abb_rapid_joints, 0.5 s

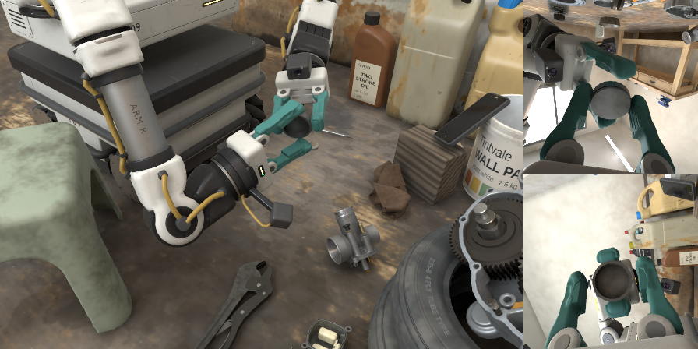R joints 24 78 6 76 -92 -102 -63, 525 -142 298, 25 93 26, 7 25 -96, 52. L joints 21 74 49 103 121 35 154, 516 -126 301, 49 -86 -17, 87 46 18, 38. Torso joints 42. Camera 795 -548 600, -50 61 -61, 78 63 -1
T_ROB_R: MoveAbsJ [23.5,78.2,6.1,75.9,-92.3,-101.6,-63.0], vmax, fine, tool0;
T_ROB_R: g_MoveTo 52.1;
T_ROB_L: MoveAbsJ [21.3,74.1,48.8,103.3,120.5,34.5,153.8], vmax, fine, tool0;
T_ROB_L: g_MoveTo 38.2;
Set_torso [42.2];

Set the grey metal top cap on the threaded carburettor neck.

T_ROB_R: MoveAbsJ [24.4,81.0,3.2,71.1,-95.2,-102.8,-66.1], vmax, fine, tool0;
T_ROB_L: MoveAbsJ [24.7,70.1,46.2,107.8,113.7,34.7,155.4], vmax, fine, tool0;
T_ROB_L: g_MoveTo 28.6;
Set_torso [41.3];
